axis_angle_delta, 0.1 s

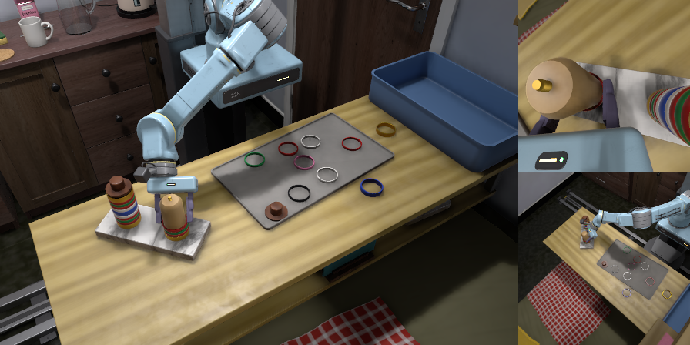R 593 -451 65, 67 -36 -65, -48 -88 0, 54. Base. Camera 1245 -585 775, -64 37 -68, 51 86 -2

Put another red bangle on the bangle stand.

position: 0.0 0.0 0.0; gripper: 6.9
base: 0.0 0.0 0.0
